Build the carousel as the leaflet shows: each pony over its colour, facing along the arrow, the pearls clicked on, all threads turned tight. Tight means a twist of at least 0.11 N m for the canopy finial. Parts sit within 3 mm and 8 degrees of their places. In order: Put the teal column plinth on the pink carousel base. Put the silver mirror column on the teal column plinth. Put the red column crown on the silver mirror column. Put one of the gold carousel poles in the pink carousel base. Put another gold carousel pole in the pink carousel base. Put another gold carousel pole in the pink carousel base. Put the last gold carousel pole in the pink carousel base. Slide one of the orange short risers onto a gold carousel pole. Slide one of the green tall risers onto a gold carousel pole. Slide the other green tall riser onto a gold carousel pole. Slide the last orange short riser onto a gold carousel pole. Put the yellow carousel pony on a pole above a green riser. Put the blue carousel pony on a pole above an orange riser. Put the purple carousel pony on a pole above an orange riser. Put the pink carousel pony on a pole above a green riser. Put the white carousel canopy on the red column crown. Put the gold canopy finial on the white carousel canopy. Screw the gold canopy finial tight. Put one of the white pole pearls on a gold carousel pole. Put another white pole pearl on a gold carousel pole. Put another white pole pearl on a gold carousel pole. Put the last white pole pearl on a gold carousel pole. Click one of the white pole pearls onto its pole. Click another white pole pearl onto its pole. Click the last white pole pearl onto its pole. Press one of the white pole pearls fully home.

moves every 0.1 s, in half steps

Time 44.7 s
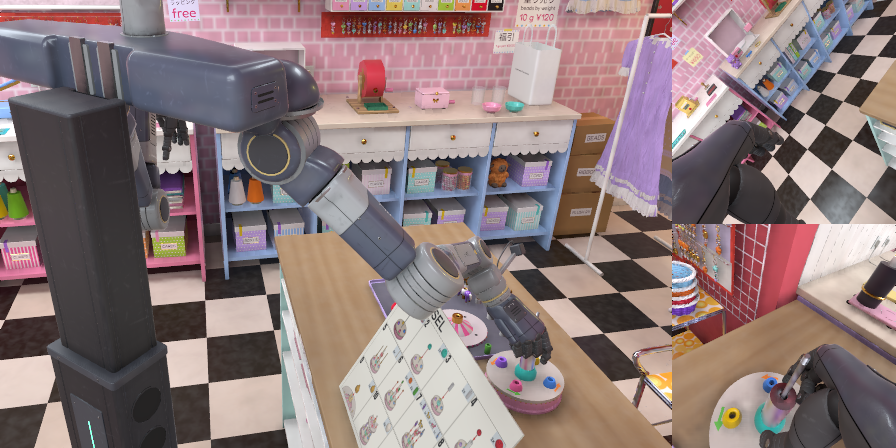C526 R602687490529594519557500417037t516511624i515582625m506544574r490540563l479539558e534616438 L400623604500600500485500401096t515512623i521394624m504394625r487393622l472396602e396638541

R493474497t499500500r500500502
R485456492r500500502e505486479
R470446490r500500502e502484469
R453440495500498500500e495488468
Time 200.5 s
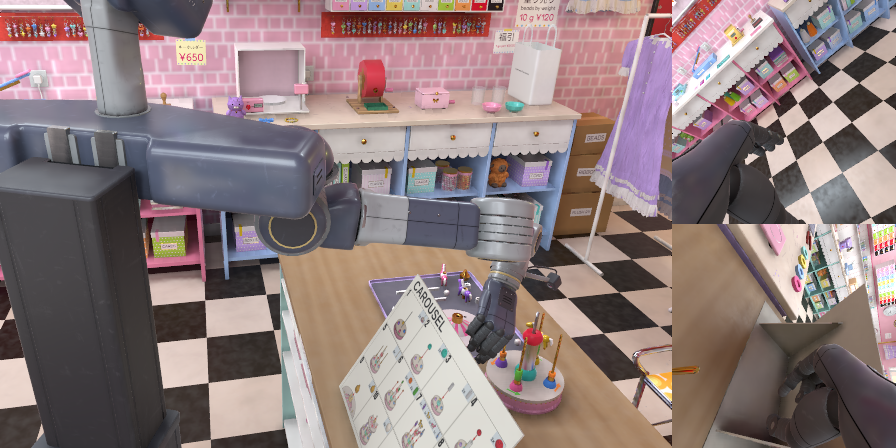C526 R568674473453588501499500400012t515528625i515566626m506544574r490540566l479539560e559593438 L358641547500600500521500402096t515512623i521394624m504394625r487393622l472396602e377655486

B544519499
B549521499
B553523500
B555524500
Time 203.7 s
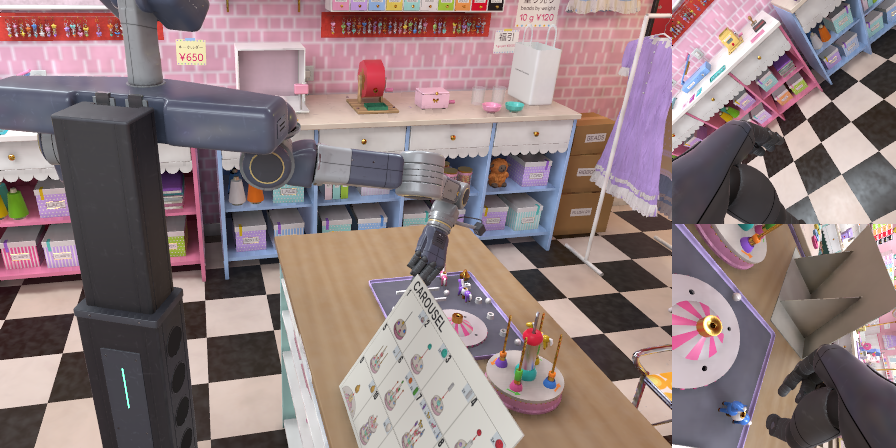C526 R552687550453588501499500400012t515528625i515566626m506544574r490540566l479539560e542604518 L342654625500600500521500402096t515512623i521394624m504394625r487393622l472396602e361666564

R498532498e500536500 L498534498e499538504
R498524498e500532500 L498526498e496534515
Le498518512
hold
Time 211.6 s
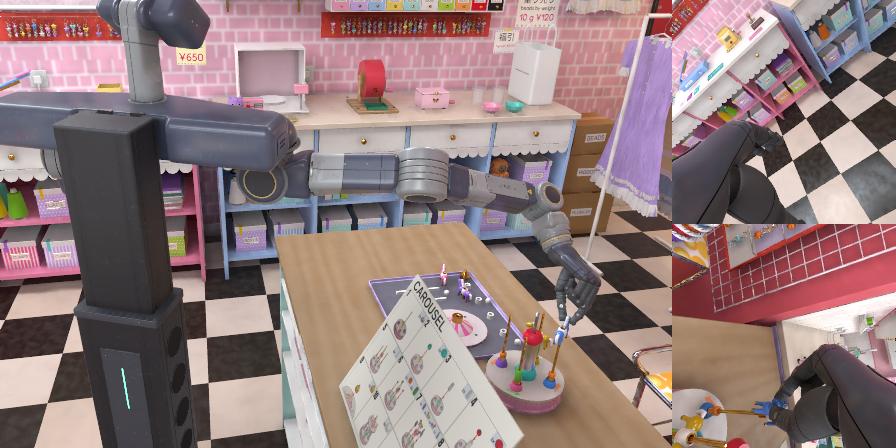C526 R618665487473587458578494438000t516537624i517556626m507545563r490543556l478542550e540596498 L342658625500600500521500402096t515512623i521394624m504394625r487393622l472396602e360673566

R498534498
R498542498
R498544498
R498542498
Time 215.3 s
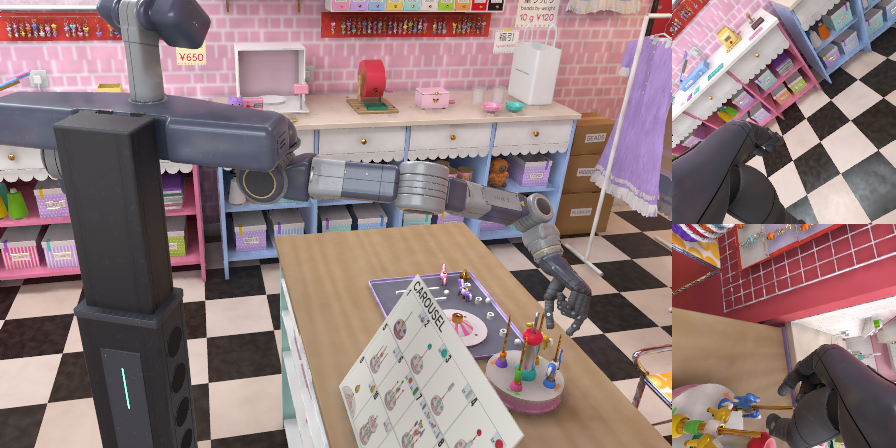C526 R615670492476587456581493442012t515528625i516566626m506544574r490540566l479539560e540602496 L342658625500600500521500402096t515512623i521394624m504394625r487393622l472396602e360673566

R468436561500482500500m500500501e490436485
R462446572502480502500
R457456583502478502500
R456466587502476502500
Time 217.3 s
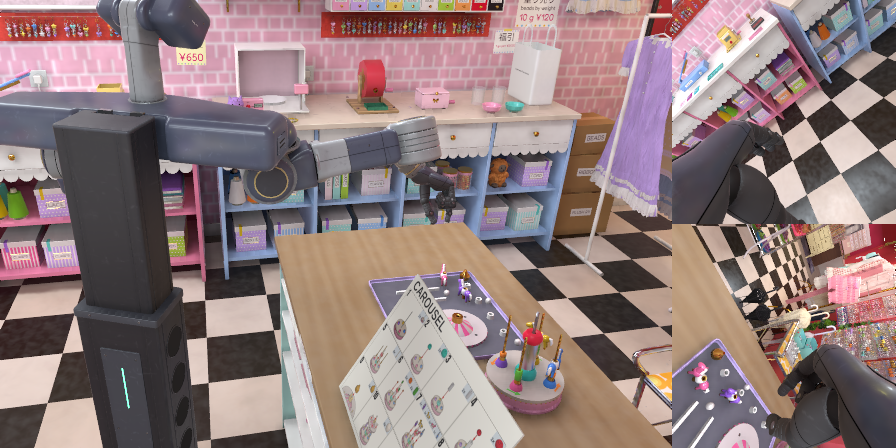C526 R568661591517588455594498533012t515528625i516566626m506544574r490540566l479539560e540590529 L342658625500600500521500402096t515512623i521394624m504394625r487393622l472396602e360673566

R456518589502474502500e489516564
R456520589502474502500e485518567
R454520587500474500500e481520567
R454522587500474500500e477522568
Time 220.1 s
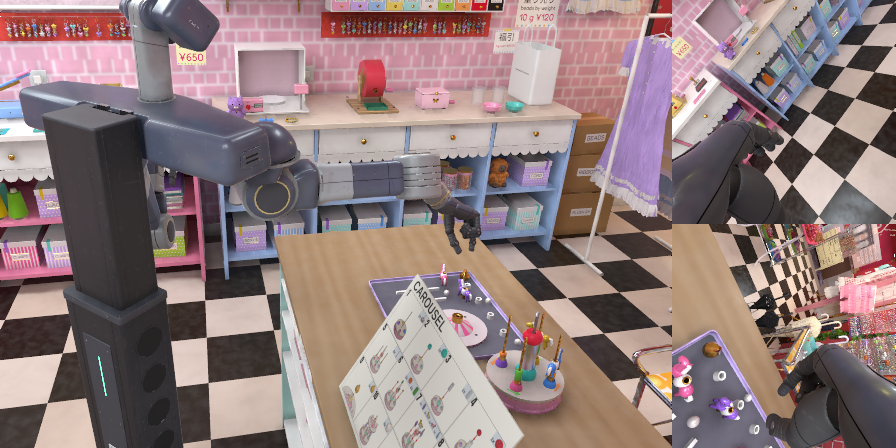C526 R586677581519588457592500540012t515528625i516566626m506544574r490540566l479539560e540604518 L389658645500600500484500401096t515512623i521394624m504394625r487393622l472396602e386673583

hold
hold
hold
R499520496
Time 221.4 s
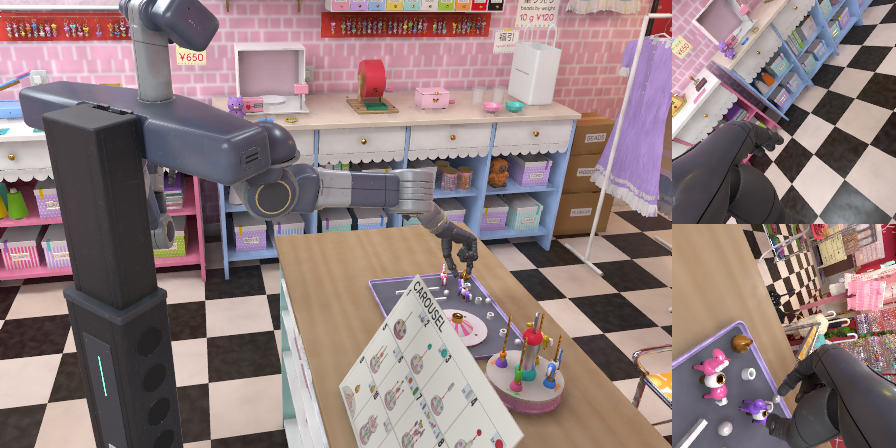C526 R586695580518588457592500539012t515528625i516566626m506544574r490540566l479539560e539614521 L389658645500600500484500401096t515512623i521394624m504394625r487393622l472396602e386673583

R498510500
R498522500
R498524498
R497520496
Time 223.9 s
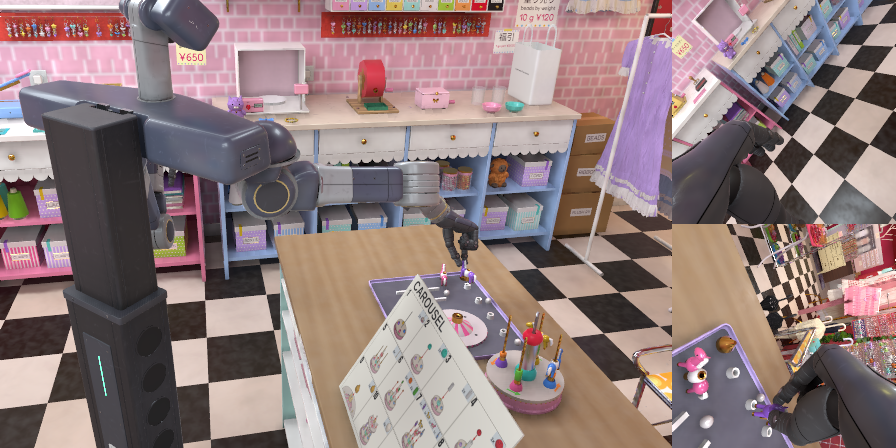C526 R586684578521588458590500544000t515533625i517552626m506544568r491540560l479540555e541607515 L389658645500600499484499401096t515512623i521394624m504394625r487393622l472396602e385673582

R498408456500472500500t503513496m500500497r500501497l500500498e513436419
R499414448500466502500e505434406
R498426444500464502500m500500497l500501498e496444400
R498440444500462500500r499501499e488456403
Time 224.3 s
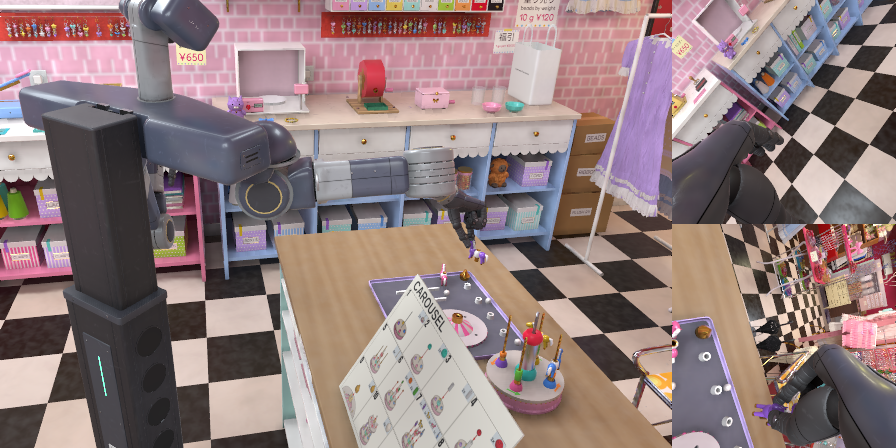C526 R586665568530588464577500564000t515533625i517552626m506544565r491541557l479541552e542593494 L389658645500600500484500401096t515512623i521394624m504394625r487393622l472396602e386673582

R498450444500462500500e480462406
R496454444500464500500m500501499r499501499l500501499e474478405
R496458444500464500500e470498403
R498462444500462500500e465498410
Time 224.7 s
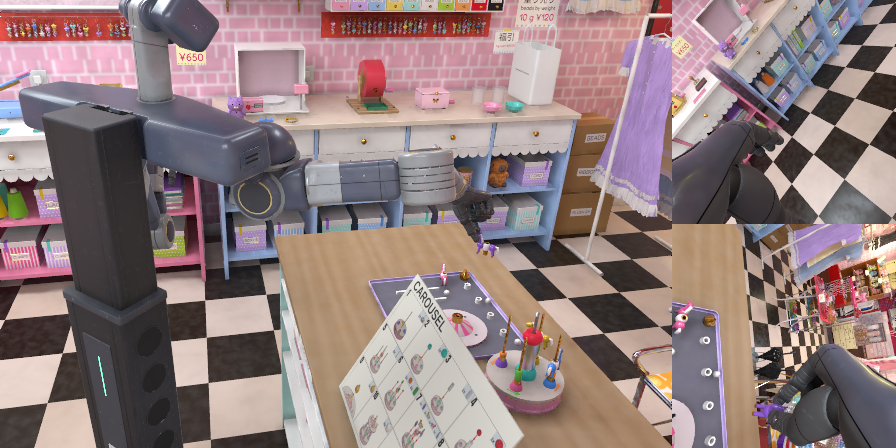C526 R587655556540588474555500583000t515533625i517552626m506545563r490542556l478542551e537588472 L389658645500600499484500401096t515512623i521394624m504394625r487393622l472396602e386673583

R500468441500462502500
R500472441498462502500
R498472444498462500500
R498474444500462500500
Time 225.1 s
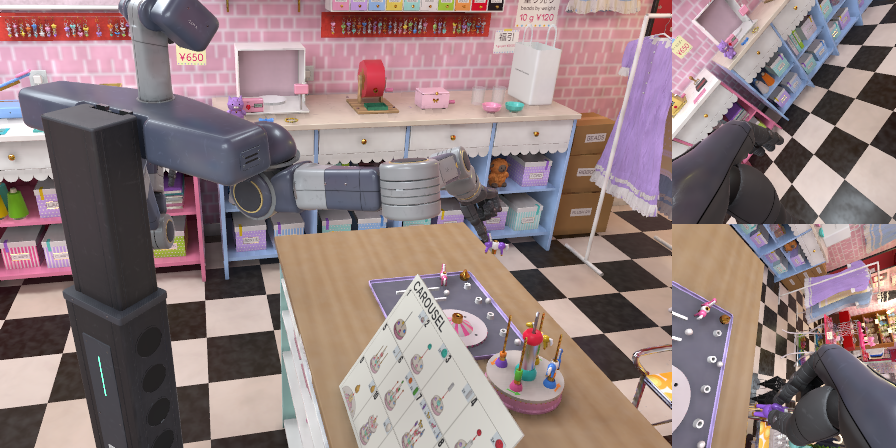C526 R587648544545588486529500596000t515533625i517552626m506545563r490542556l478542551e527586456 L389658645500600500484500401096t515512623i521394624m504394625r487393622l472396602e386673582

R500478441500462500500
R500482441500462500500t503514496i500495498r500501500
R498484444500462500500
R498486444500462500500
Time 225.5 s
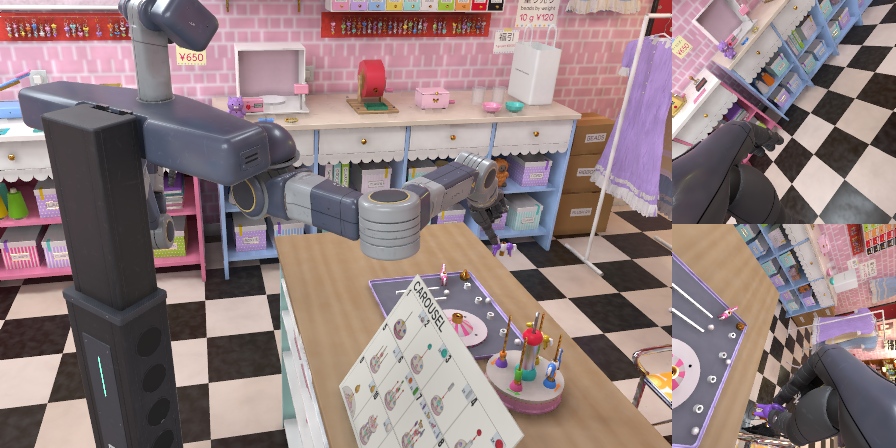C526 R587644532547588500501500600000t515533625i517552626m506545563r490543556l478542551e520597444 L389658645500600500484500401096t515512623i521394624m504394625r487393622l472396602e386673583

R498488444500460500500e483544482
R498490444500460498500
R500492443500462498500
R500496443498462500500
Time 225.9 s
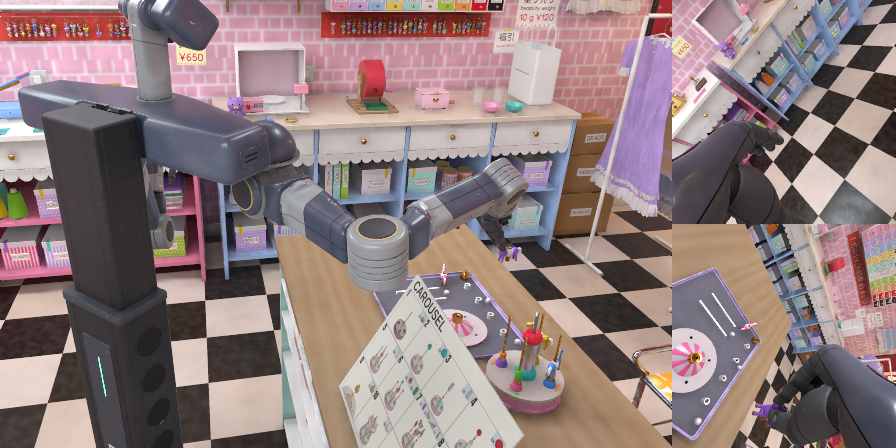C526 R588642520545588514472499596000t515533625i517552626m506545563r490543556l478542551e516606440 L389658645500600499484500401096t515512623i521394624m504394625r487393622l472396602e386673582

R500500443498462500500
R500502445500462500500e507506507
R500506443500462500500
R500510443498462498500
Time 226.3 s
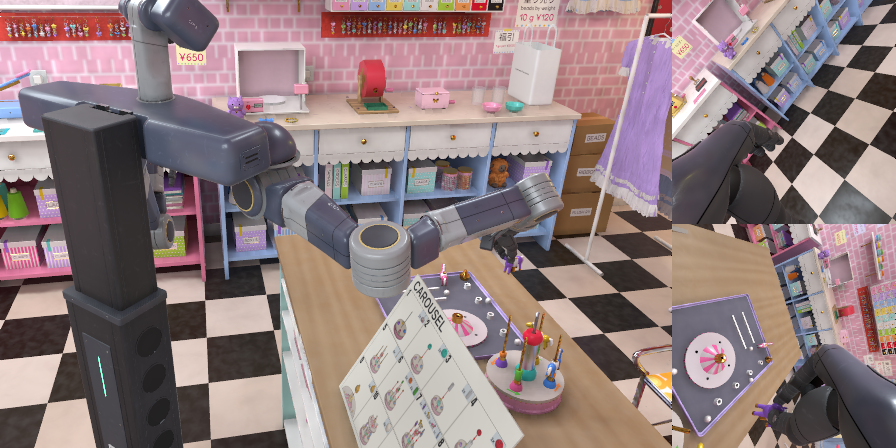C526 R588643507539588527445499584000t515533625i517552626m506545563r490543556l478542551e518609442 L389658645500600500484500401096t515512623i521394624m504394625r487393622l472396602e386673582

R500518445498462498500
R500528445498464500500e521498521
R499542452498468500500e525498523
R500550460498472500500e520506523
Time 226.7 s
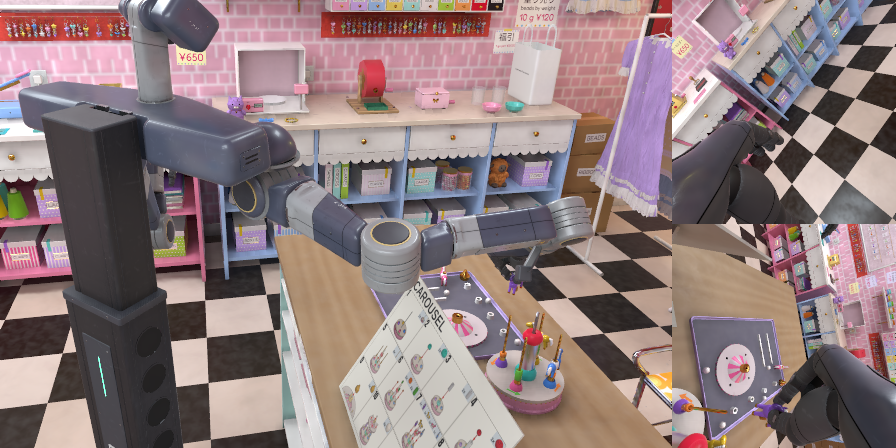C526 R588649496531588536424500566000t515533625i517552626m506545563r490543556l478542551e522609446 L389658645500600500484500401096t515512623i521394624m504394625r487393622l472396602e386673583

R498550474498482500500e515512518
R498542488500492500500e508514511
R497522496
R496506499
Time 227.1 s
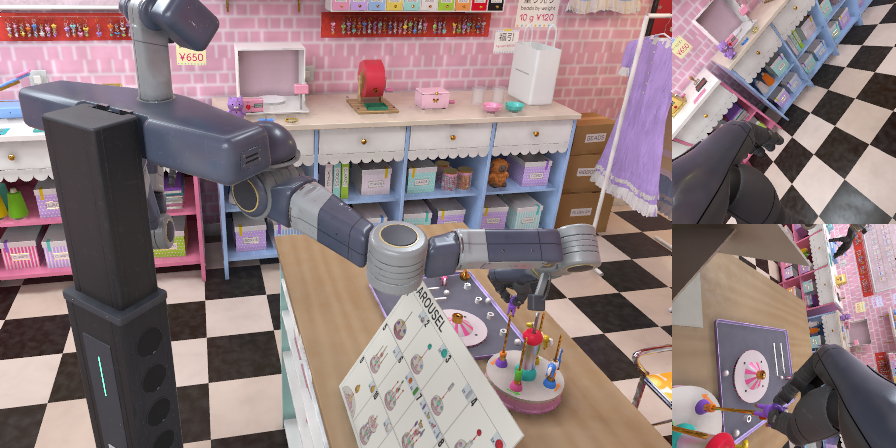C526 R589658493527588539419499559000t515533625i517552626m506545563r490543556l478542551e524612449 L389658645500600500484500401096t515512623i521394624m504394625r487393622l472396602e386673582

hold
hold
R496500501502504502500
R494502501505510503500
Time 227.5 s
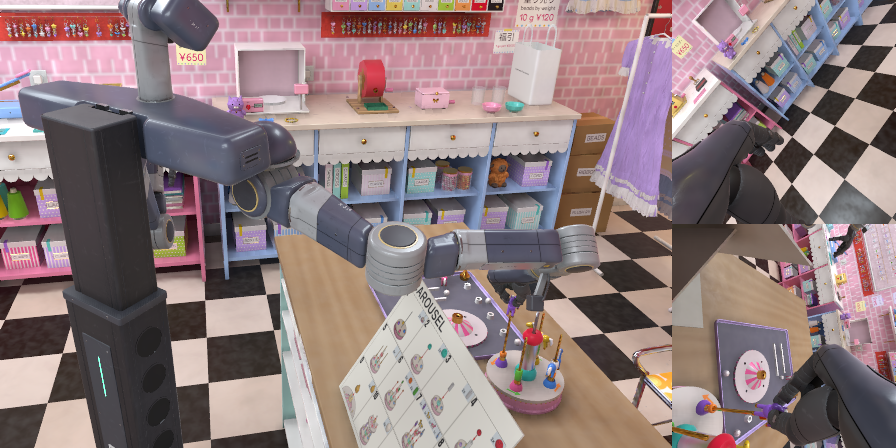C526 R588659493527588539420499560000t515533625i517552626m506545563r490543556l478542551e524612449 L389658645500600500484500401096t515512623i521394624m504394625r487393622l472396602e386673582

R494504501
R496504501
R498504498
R498504498
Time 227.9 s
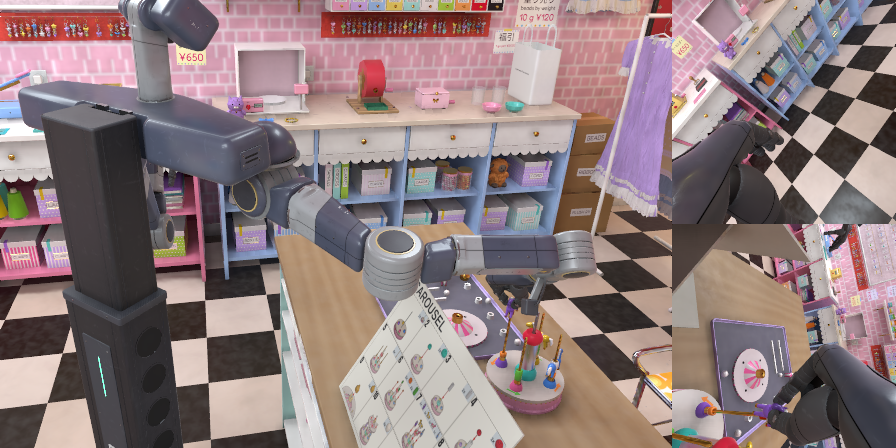C526 R588660493528588539422497562000t515533625i517552626m506545563r490543556l478542551e523614448 L389658645500600500484500401096t515512623i521394624m504394625r487393622l472396602e386673582

R496506501
R496506501
R498508498
R498512498
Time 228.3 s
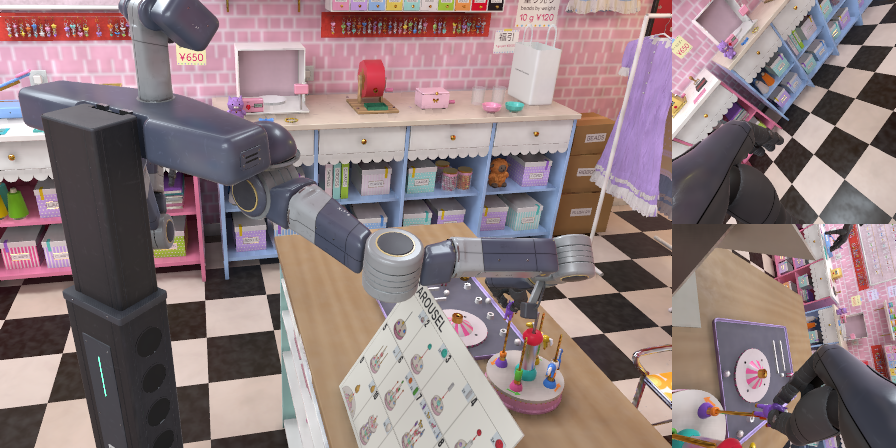C526 R588662493528588539422497562000t515533625i517552626m506545563r490543556l478542551e523615448 L389658645500600500484500401096t515512623i521394624m504394625r487393622l472396602e386673582

R498518500
R498524500
R496534499
R496542499
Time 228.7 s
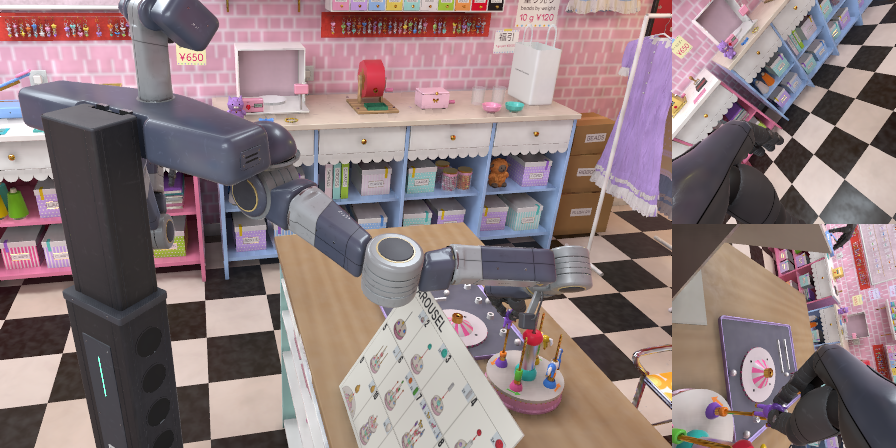C526 R588668493528588539422497562000t515533625i517552626m506545563r490543556l478542551e523618449 L389658645500600500484500401096t515512623i521394624m504394625r487393622l472396602e386673582

R496544501e503512506
R498542500e503512508
R498540498
R498540498
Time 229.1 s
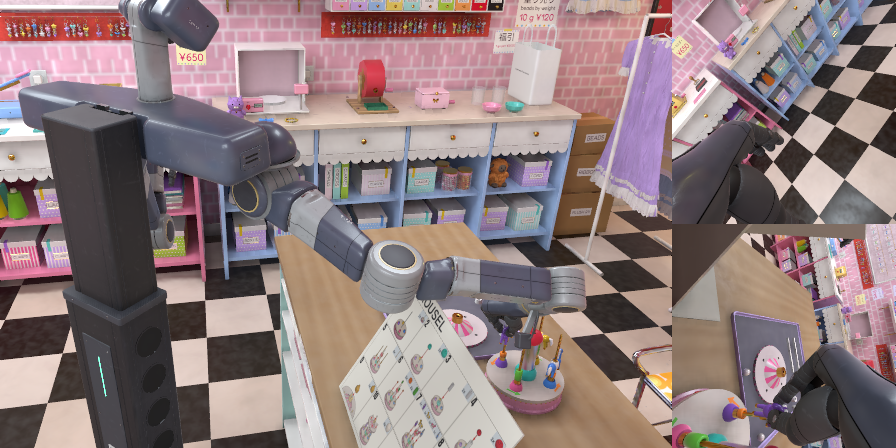C526 R588678493527588539422497562000t515533625i517552626m506545563r490543556l478542551e523622450 L389658645500600500484500401096t515512623i521394624m504394625r487393622l472396602e386673582

R498532498
R496522501
R496512501
R498506500
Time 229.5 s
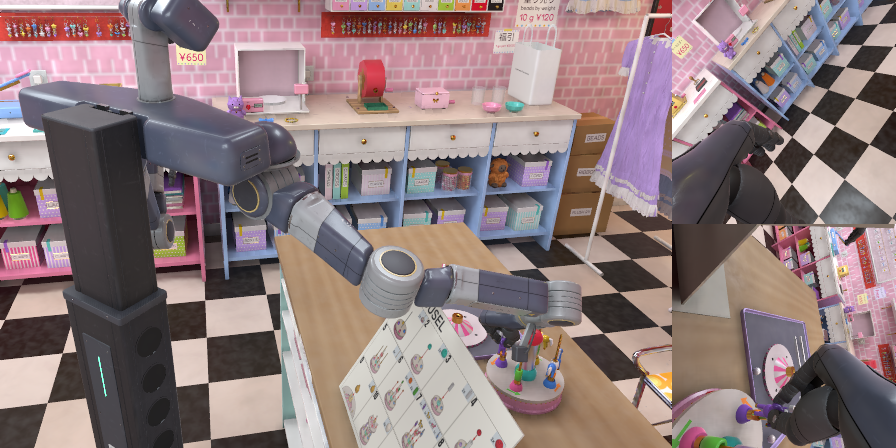C526 R588684493528588539422497562000t515533625i517552626m506545563r490543556l478542551e523625452 L389658645500600500484500401096t515512623i521394624m504394625r487393622l472396602e386673582

hold
hold
R496498499
hold
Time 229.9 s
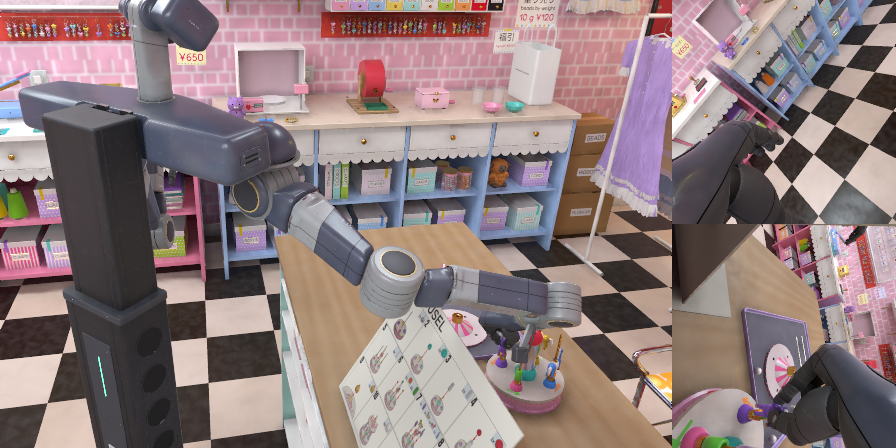C526 R588684493528588539422497562000t515533625i517552626m506545563r490543556l478542551e524625452 L389658645500600500484500401096t515512623i521394624m504394625r487393622l472396602e386673582

Rt502511497i501496499
Rt501504499i500499500
Rt500499500i500501500
Rt500497500i500501500
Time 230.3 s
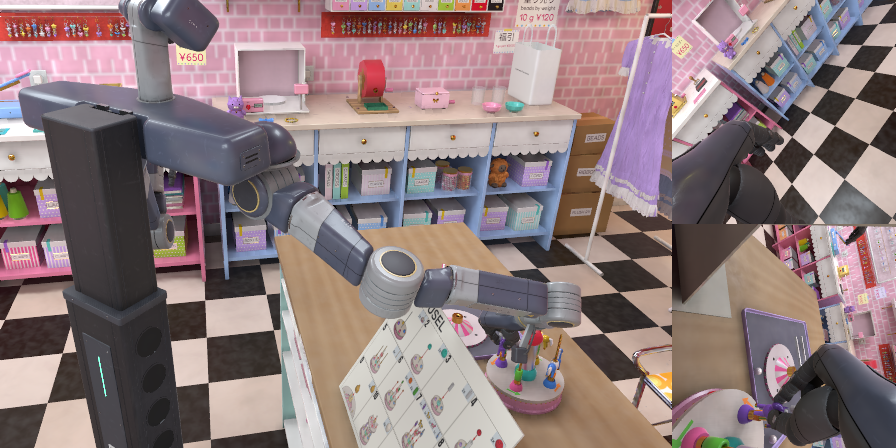C526 R588684493528588539422497562002t515532625i516553626m506545563r490543556l478542551e523625452 L389658645500600500484500401096t515512623i521394624m504394625r487393622l472396602e386673582

Rt500496500i500502500
Rt500496500i499505501
Rt500490499i498519499m500499505r500499502l500498503
Ri498519499m500498507r500498506l500499503
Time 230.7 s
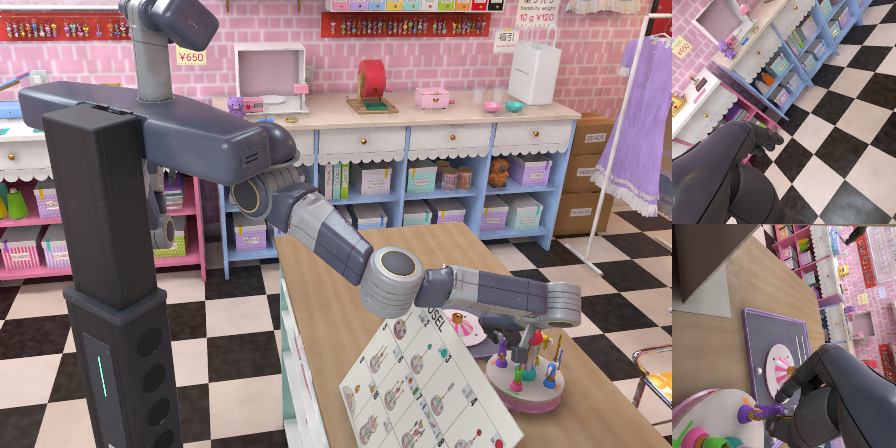C526 R588684493528588539422497562014t515524625i516561627m506544566r490542557l478541552e524625452 L389658645500600500484500401096t515512623i521394624m504394625r487393622l472396602e386673582

Rt500497499i499511498m500499507r500499504l501498506
Rt500504500m500501504l500499504
Rm500501503r500500502l500500503
Ri500499500l500500502
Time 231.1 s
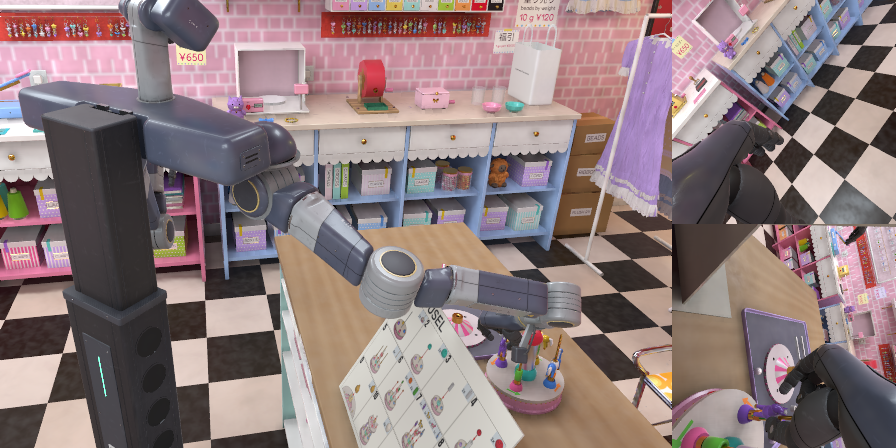C526 R588684493528588539422497562016t515526624i515569625m506544572r490541562l478540557e524625452 L389658645500600500484500401096t515512623i521394624m504394625r487393622l472396602e386673582

Rm500500502r500500502
Rm500500502r500500502
Rr500500502l501500501
Rr500500502
R498488498e502486502 L498490500e500490500
R498472498r500499501l500499501e502470502 L498474500e500474500
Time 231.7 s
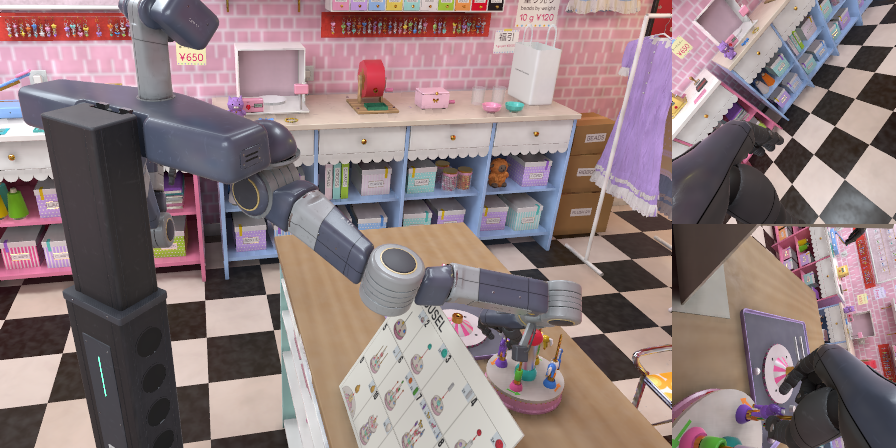C526 R588682493528588539422497562015t515526624i515568625m506544574r490541565l479540559e524624452 L390656645500600500484500401096t515512623i521394624m504394625r487393622l472396602e386672583

R498458498r500499501e502460502 L496460499e500460502
R496450501e502456500 L496452499e501456508
R496448501e500456500 L496450499e501454510
R498452498e502458502 L498454500e501456506
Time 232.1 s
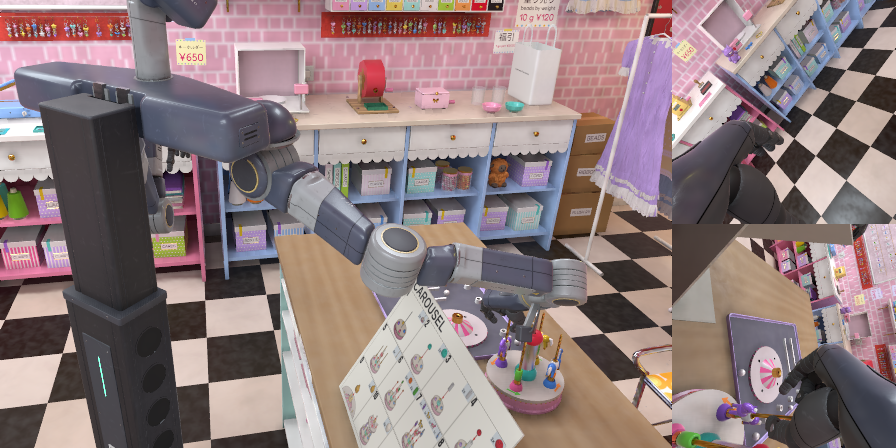C526 R588672493528588539422497562015t515526624i515568625m506544574r490540566l478539560e523614452 L389646645500600500484500401096t515512623i521394624m504394625r487393622l472396602e386662584

R498458498e502460502 L498460500e500460500
R498470500e503464506 L498472498e498466488
R498486500e503480506 L496488499e498480486
hold
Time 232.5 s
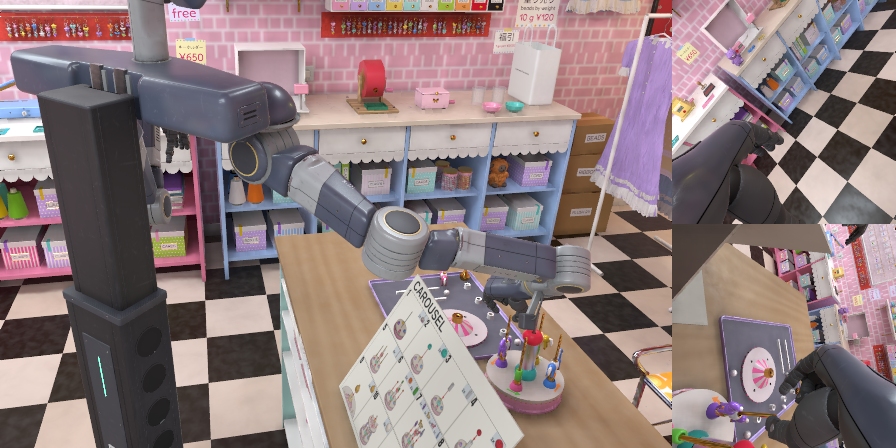C526 R588667493528588539422497562015t515526624i515568625m506544574r490540566l478539560e524607452 L389641645500600499484500401096t515512623i521394624m504394625r487393622l472396602e385655582

hold
L498498500
hold
R496494503500502500500
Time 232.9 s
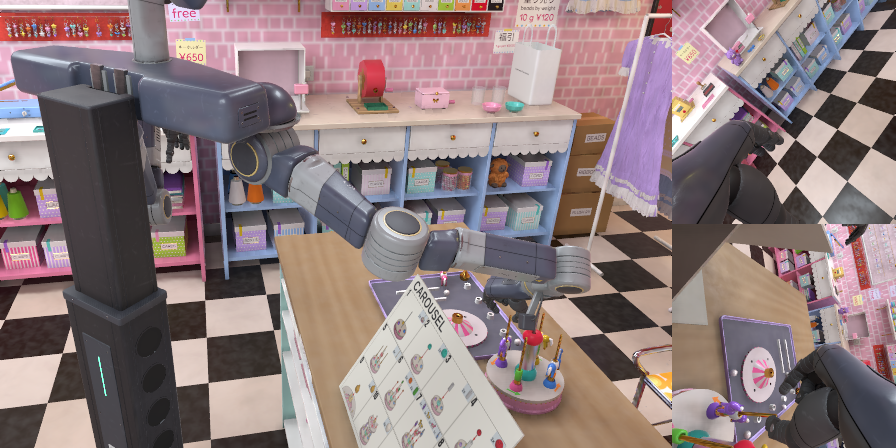C526 R588667493528588539422497562015t515526624i515568625m506544574r490540566l478539560e524607452 L389641645500600500484500401096t515512623i521394624m504394625r487393622l472396602e386656582

R494486517496512503500
R492478531493524505500
R492482544493532507500
R491490550493536509500e483500482
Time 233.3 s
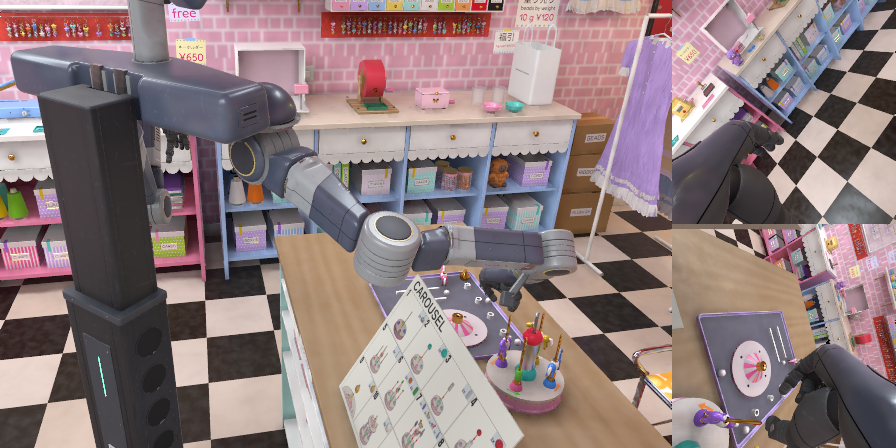C526 R587664500530591529436497576015t515526624i515568625m506544574r490540566l478539560e520607448 L389641645500600500484500401096t515512623i521394624m504394625r487393622l472396602e386656582

R491496550493536509500e488498486
R493498548493536509500e493498491
R493500549495536511500e497498496
R493502549495536511500
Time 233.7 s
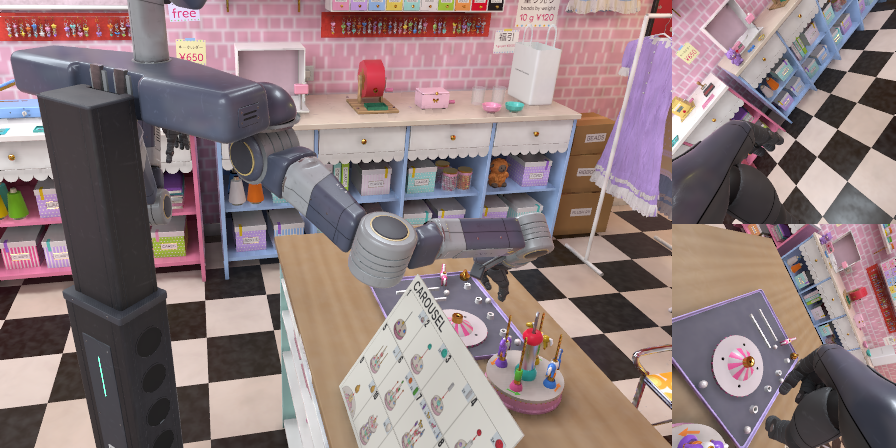C526 R586665511529595516459497591015t515526624i515568625m506544574r490540566l478539560e518607446 L389641645500600500484500401096t515512623i521394624m504394625r487393622l472396602e386655583

R493504548495536511500
R493504548497536510500
R495504549497536510500
R495506549497536510500e516484510
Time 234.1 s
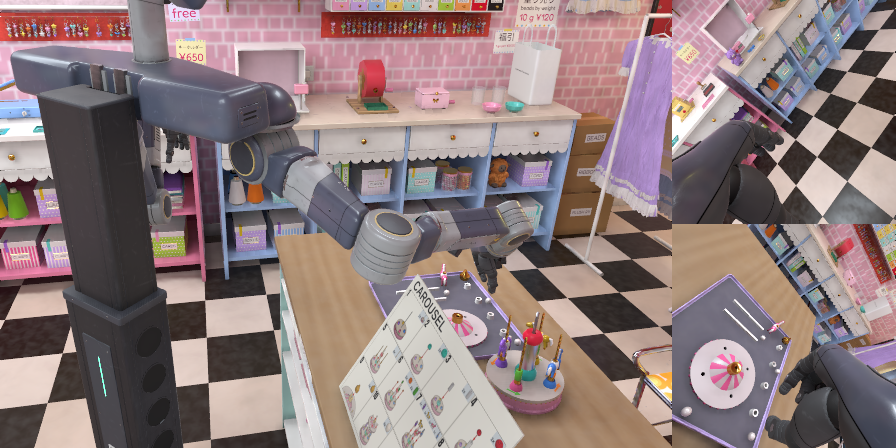C526 R585666522523597505486498599015t515526624i515568625m506544574r490540566l478539560e520606447 L389641645500600500484500401096t515512623i521394624m504394625r487393622l472396602e386656583

R493506548500536512500e518480512
R493508548502536512500e520482515
R495508547502536512500
R495508547502536512500
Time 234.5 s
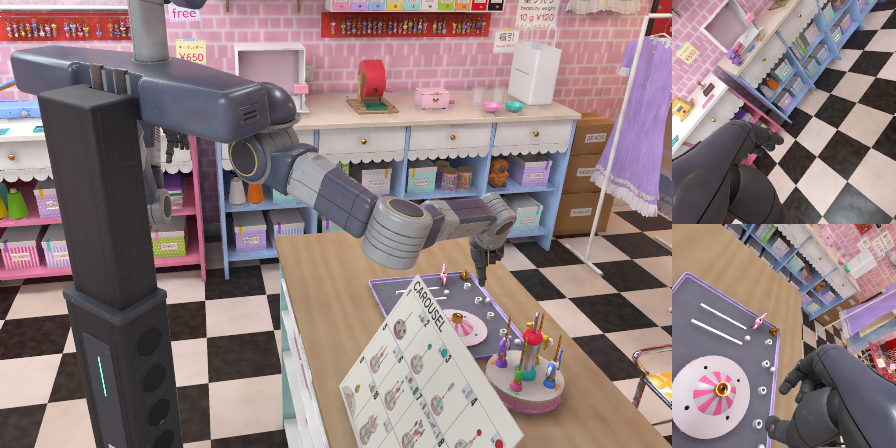C526 R584669532515599500514498599015t515526624i515568625m506544574r490540566l478539560e524601450 L389641645500600500484500401096t515512623i521394624m504394625r487393622l472396602e386655582

R495508547502536512500
R493510548502536512500
R494510545504536512500e529472532
R494510545505536509500
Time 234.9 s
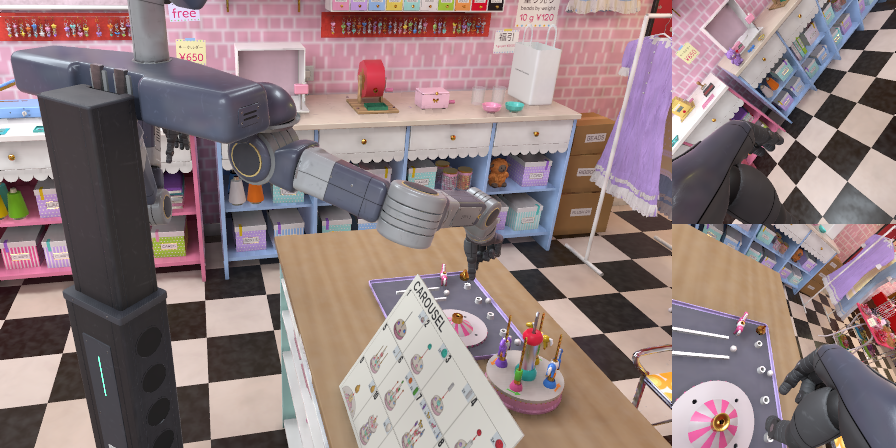C526 R583671543505600499540499592015t515526624i515568625m506544574r490540566l478539560e530596456 L389641645500600500484500401096t515512623i521394624m504394625r487393622l472396602e386656582

R494512545505536509500
R494512545506536511500
R494512545508536511500
R494514545507536509500
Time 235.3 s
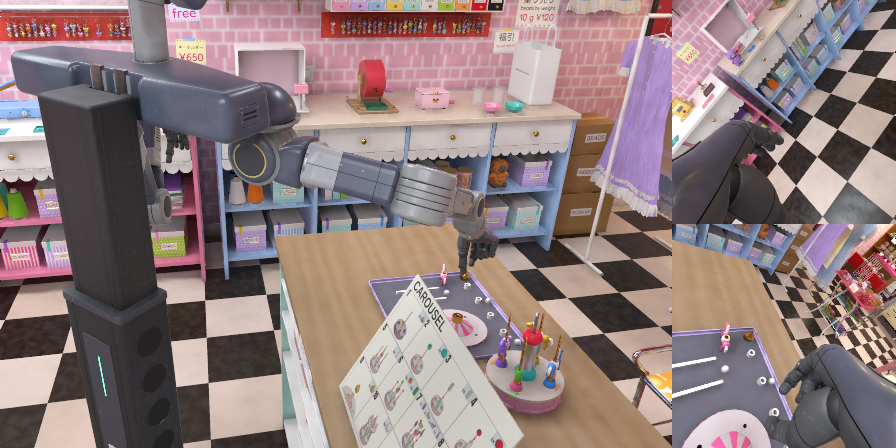C526 R582675553498600503563499577015t515526624i515568625m506544574r490540566l478539560e535592465 L389641645500600500484500401096t515512623i521394624m504394625r487393622l472396602e386656583

R494516545507538509500
R494516545509538509500
R492516544511538507500
R494516543511536507500e507538533
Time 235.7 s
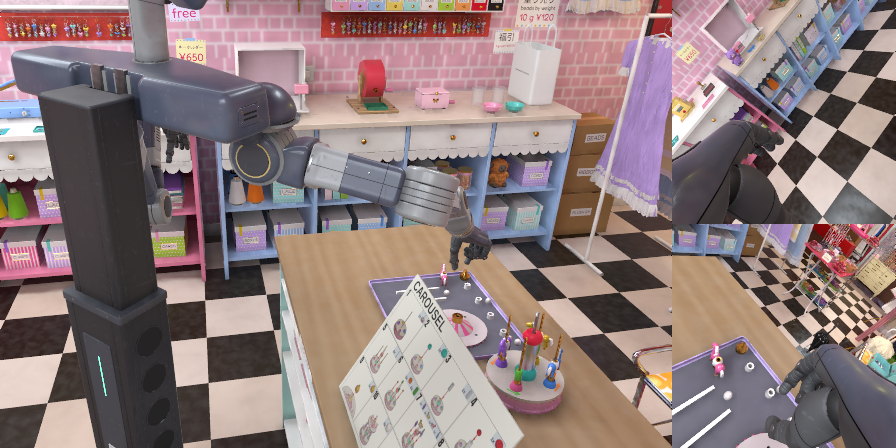C526 R580679564493599511582499557015t515526624i515568625m506544574r490540566l478539560e538596473 L389641645500600500484500401096t515512623i521394624m504394625r487393622l472396602e386656583

R494518545511536507500e506542540
R492522546511538507500
R492524544511538505500
R492524544511536505500
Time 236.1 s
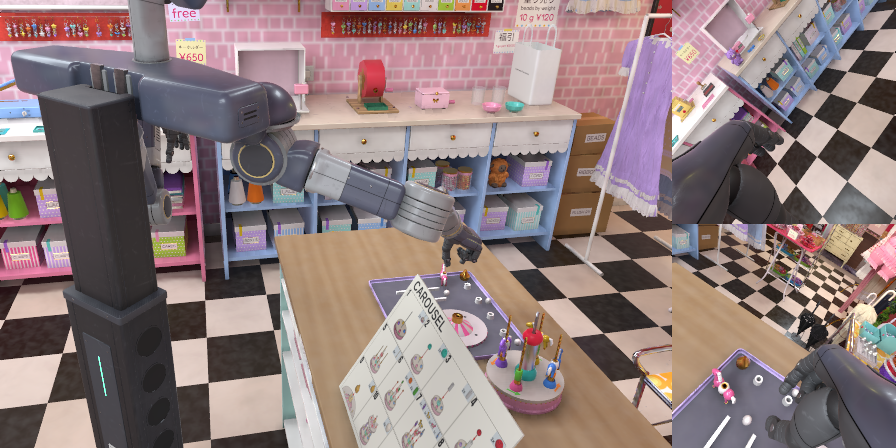C526 R579684574493597521595500532015t515526624i515568625m506544574r490540566l478539560e538607481 L389641645500600500484500401096t515512623i521394624m504394625r487393622l472396602e386655582

R492526544512536502500
R492530544512536502500
R492538544512534500500e488546556
R492544540510532501500e486540559
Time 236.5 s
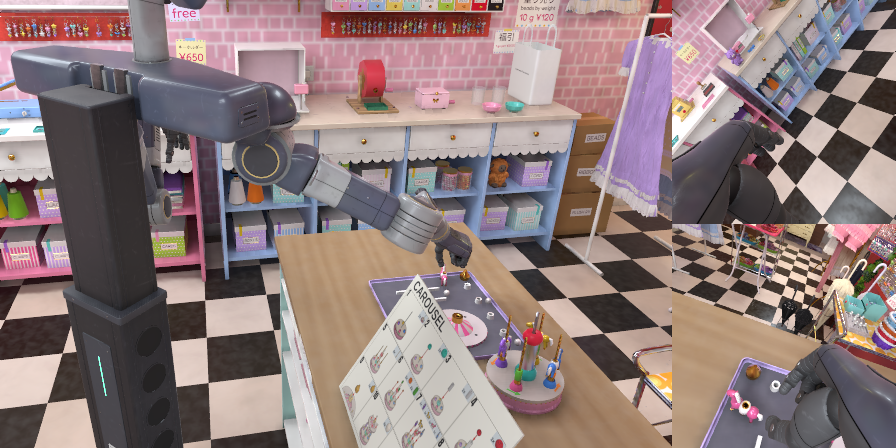C526 R578692585498595531600500506015t515526624i515568625m506544574r490540566l478539560e536618492 L389641645500600500484500401096t515512623i521394624m504394625r487393622l472396602e386656582

R494544529508524501500e485536549
R496538517506514499500e487528534
R497522507
R498504498500502500500
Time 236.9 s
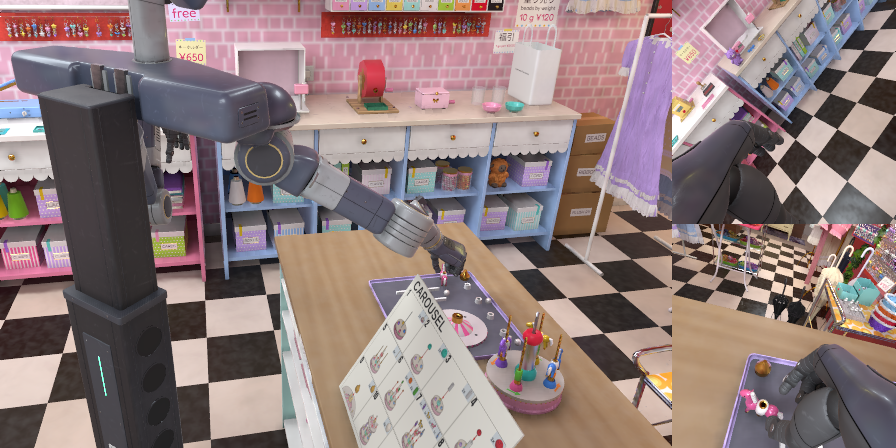C526 R578699588501594534600500496015t515526624i515568625m506544574r490540566l478539560e533624499 L389641645500600500484500401096t515512623i521394624m504394625r487393622l472396602e386656583

hold
R498498498
hold
R498498500e486524498
R498498500e471546496
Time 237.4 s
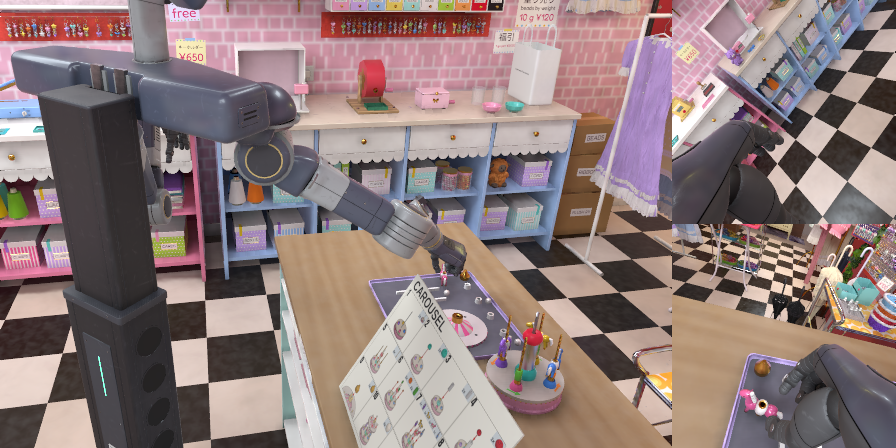C526 R578699588501594534600500496015t515526624i515568625m506544574r490540566l478539560e532626499 L389641645500600500484500401096t515512623i521394624m504394625r487393622l472396602e386656583

Re465550497
Re462548499
Re460546504
Re461544508
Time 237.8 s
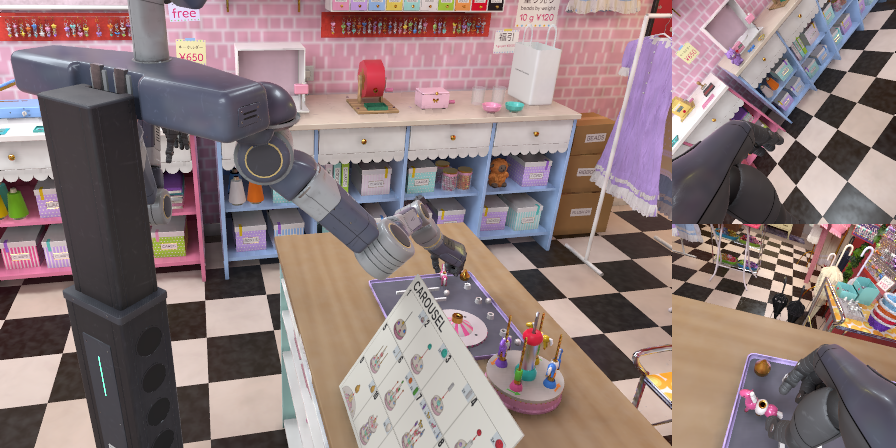C526 R578699588501594534600500496015t515526624i515568625m506544574r490540566l478539560e524637498 L389641645500600500484500401096t515512623i521394624m504394625r487393622l472396602e385655582

Re459540512
R498498500e460536514
Re460534518
Re460530520
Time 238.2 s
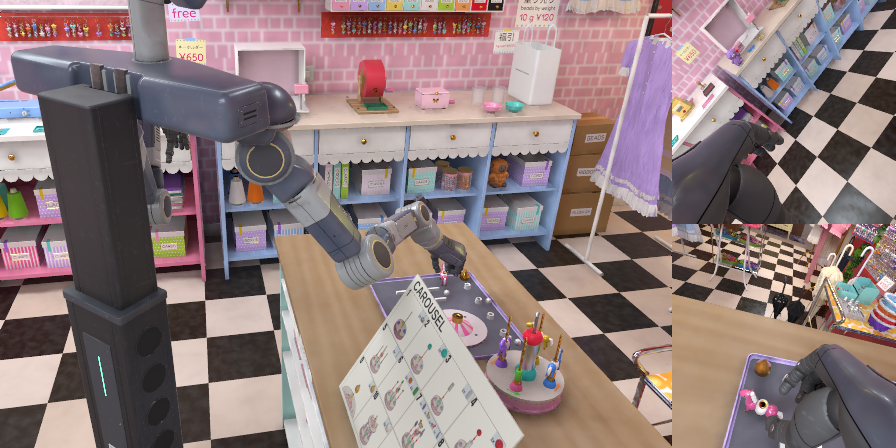C526 R578699588501594534600501496015t515526624i515568625m506544574r490540566l478539560e515645501 L389641645500600499484500401096t515512623i521394624m504394625r487393622l472396602e386656582

Re462526520
Re465522521
Re465520523
Re467516525
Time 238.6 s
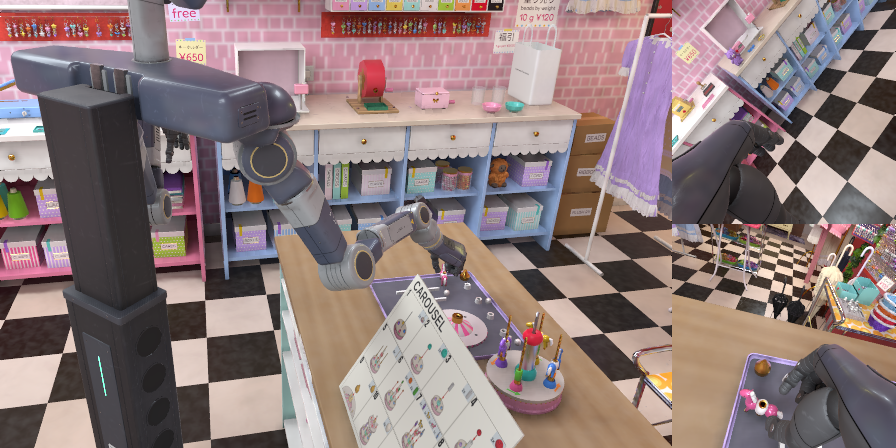C526 R578699588501594534600500496015t515526624i515568625m506544574r490540566l478539560e506651506 L389641645500600500484500401096t515512623i521394624m504394625r487393622l472396602e386656582

Re469514525
Re469512525
Re471510524
Re473506524
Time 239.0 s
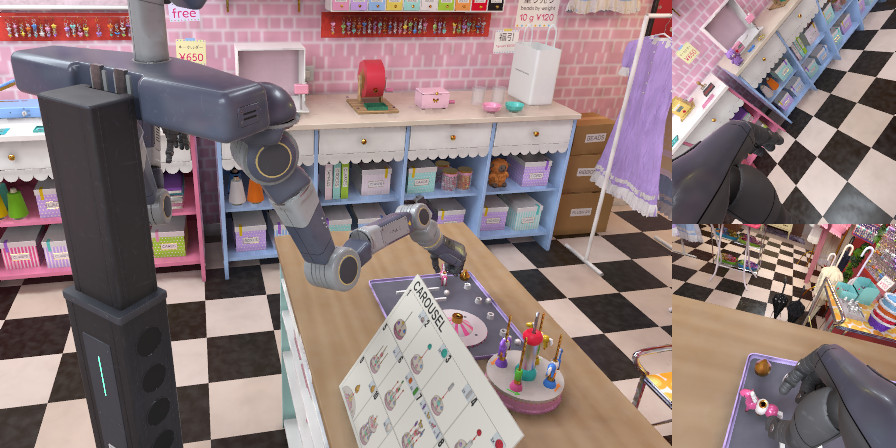C526 R578699588501594534600500496015t515526624i515568625m506544574r490540566l478539560e500653511 L389641645500600500484500401096t515512623i521394624m504394625r487393622l472396602e386656583

hold
hold
hold
R502510498
